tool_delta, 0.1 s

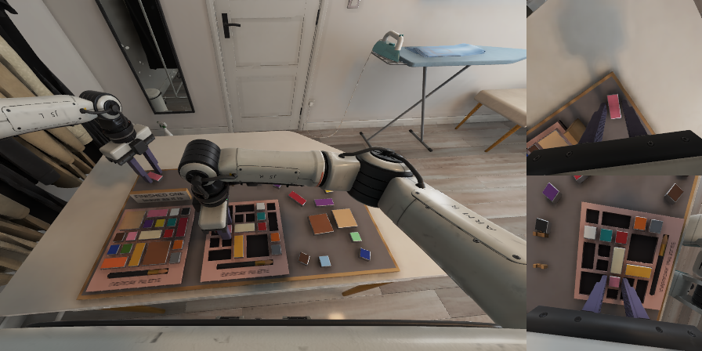R -102 469 203, 0 100 0, 8 0 -100, 34. L -391 474 402, 0 100 0, 37 0 93, 36. Base. Head 0 50. Camera 1304, 0 77 64, 100 0 0

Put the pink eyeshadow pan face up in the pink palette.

R500500500500500500505 L500500500500500500482 B500500500
